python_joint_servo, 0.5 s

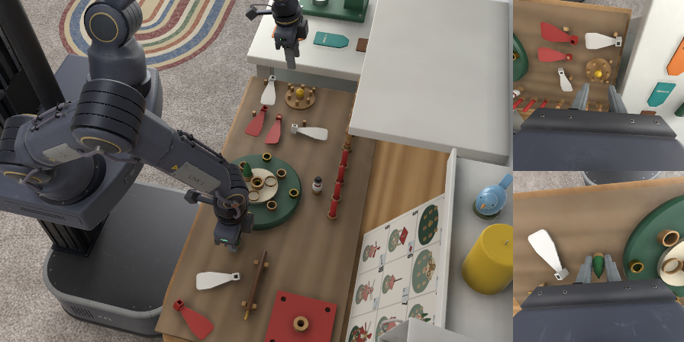R joints -5 48 -3 106 -35 32 34, 449 -164 33, 0 1 -100, 0 100 1, 23. L joints 4 26 -12 103 -19 40 -3, 475 324 156, 14 0 -99, 1 100 0, 36. Torso joints 451. Base. Camera 672 -711 1106, -17 56 -81, 97 25 -3
right.servo_j([-0.087, 0.839, -0.050, 1.853, -0.612, 0.553, 0.596])
right.gripper.move(0.023)
left.servo_j([0.069, 0.451, -0.206, 1.791, -0.328, 0.702, -0.048])
left.gripper.move(0.036)
torso.move(0.451)
base.move(0.000, 0.000, 0.000)

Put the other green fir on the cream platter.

right.servo_j([-0.240, 0.811, 0.046, 1.734, -0.546, 0.775, 0.585])
right.gripper.move(0.018)
